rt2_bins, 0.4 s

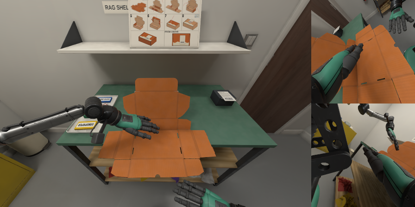R 198 -139 740, 20 56 -81, 28 76 59, 28, tips 55 104 75, 26 141 100, 5 154 102, -18 145 97, -39 121 88. L 400 89 911, 3 0 -100, -24 97 -1, 30, tips 55 -104 74, 27 -143 97, 4 -153 102, -17 -141 102, -40 -123 85. Base. Head 0 33. Camera 138 0 1321, 77 0 -63, 0 -100 0

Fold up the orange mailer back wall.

0 128 128 128 128 128 128 179 128 128 128 128 128 128 128 128 128 128 128 128 128 128 128 128 128 128 128 128 128 101 144 174 156 124 147 144 128 146 142 129 137 137 131 131 131 128 128 128 128 128
